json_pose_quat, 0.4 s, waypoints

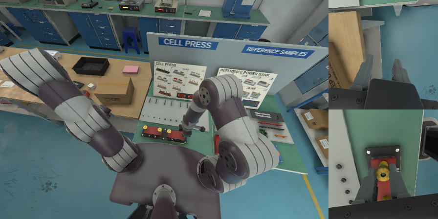R 283 -80 914, 1 0 -100, -99 -10 -1, 25. L 269 410 990, 15 -10 -98, -96 23 -17, 39. Base. Camera 9 13 1638, 52 9 -85, 16 -99 0
{"right": {"position": [0.283, -0.080, 0.914], "rotation": [0.000, -0.743, 0.670, -0.004], "gripper": 0.025}, "left": {"position": [0.269, 0.410, 0.990], "rotation": [0.029, -0.613, 0.785, -0.086], "gripper": 0.039}, "base": [0.000, 0.000, 0.000]}

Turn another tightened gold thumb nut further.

{"right": {"position": [0.283, -0.079, 0.914], "rotation": [0.001, -0.597, 0.802, -0.001], "gripper": 0.019}}
